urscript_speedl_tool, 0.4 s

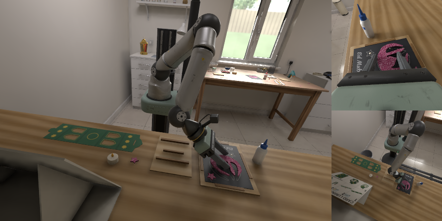R 239 390 408, 78 58 -24, -29 0 -96, 58. Base. Camera 422, 3 46 89, 100 -7 0

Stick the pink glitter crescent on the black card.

speedl(in_tool([-0.008, 0.000, 0.006, 0.00, 0.00, 0.00]), a=5)
rq_move(127)
set_base([0.000, 0.000, 0.000])
